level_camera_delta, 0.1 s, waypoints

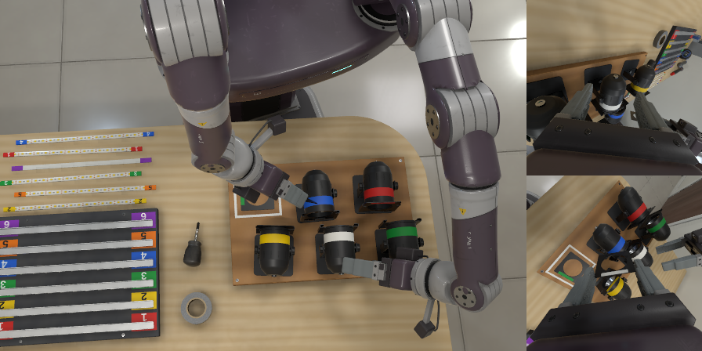R 47 1042 280, 51 85 -7, 72 -48 -51, 69. L 197 1100 148, -66 72 23, -74 -67 -3, 74. Base. Camera 1203, 1 96 28, 100 -1 0

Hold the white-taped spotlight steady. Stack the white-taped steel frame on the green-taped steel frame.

R479514510523518487489 L502497499500501500500 B501500500
